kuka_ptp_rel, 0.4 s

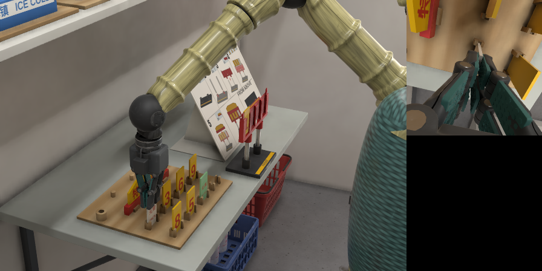R joints 135 -8 50 93 -35 -55 152, 639 240 92, 0 0 -100, -100 -6 0, 3. Torso joints 499. Base. Camera -29 1239 866, 42 -79 -45, -88 -47 2

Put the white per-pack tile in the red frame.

PTP_REL {A1 0.99, A2 0.39, A3 0.48, A4 -0.38, A5 0.84, A6 -1.26, A7 -0.59}
GRIP(0.0)
